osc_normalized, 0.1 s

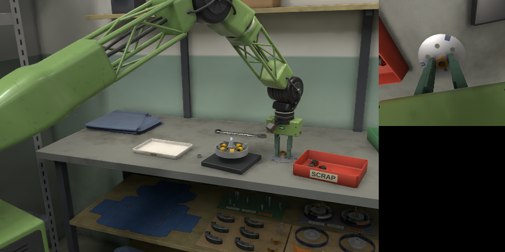R 1026 -232 3, 0 0 -100, -11 99 0, 29. Base. Camera -145 -722 511, 76 58 -30, 60 -80 -4

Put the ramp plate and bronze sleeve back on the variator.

[0.000, -0.001, 0.042, 0.000, 0.000, 0.000, 1.00, 0.000, 0.000, 0.000]
